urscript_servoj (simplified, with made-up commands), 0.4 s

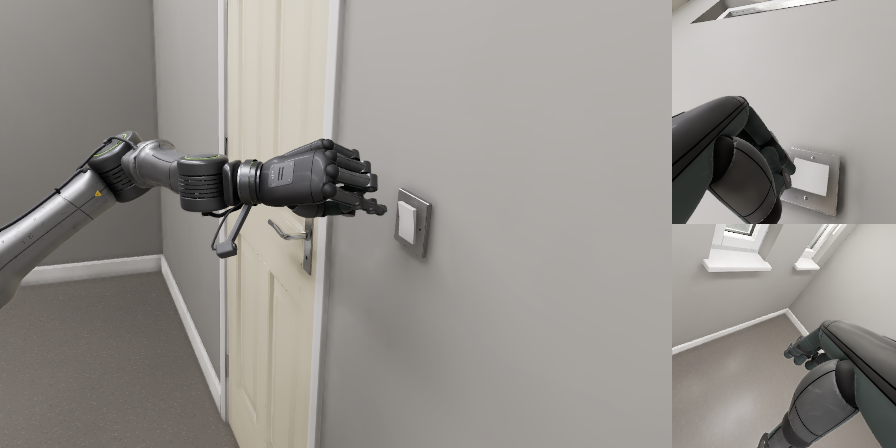R joints 122 7 33 14 -114 26, 708 38 1197, 0 0 -100, 100 0 0, 114, tips 18 -13 147, 25 124 148, 5 125 149, -15 125 145, -33 123 122. L joints 14 119 103 -150 47 -143, 605 726 1156, 46 83 -31, -79 23 -57, 0, tips 25 -53 96, 20 -57 148, 7 -52 89, -12 -48 79, -27 -46 71. Torso joints 393. Camera 1090 72 1409, -61 72 -33, 75 66 6
right: servoj([2.1345, 0.1298, 0.5751, 0.2380, -1.9896, 0.4564])
right: rq_move(0)
right: set_thumb([0.018, -0.013, 0.147])
right: set_index([0.025, 0.124, 0.148])
right: set_middle([0.005, 0.125, 0.149])
right: set_ring([-0.015, 0.125, 0.145])
right: set_little([-0.033, 0.123, 0.122])
left: servoj([0.2387, 2.0773, 1.8042, -2.6253, 0.8287, -2.5045])
left: rq_move(255)
left: set_thumb([0.025, -0.053, 0.096])
left: set_index([0.020, -0.057, 0.148])
left: set_middle([0.007, -0.052, 0.089])
left: set_ring([-0.012, -0.048, 0.079])
left: set_little([-0.027, -0.046, 0.071])
set_torso([0.393])

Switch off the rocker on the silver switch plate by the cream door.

left: servoj([0.2082, 2.0645, 1.7712, -2.6672, 0.7547, -2.5658])
left: set_index([0.021, -0.058, 0.149])
left: set_middle([0.008, -0.052, 0.089])
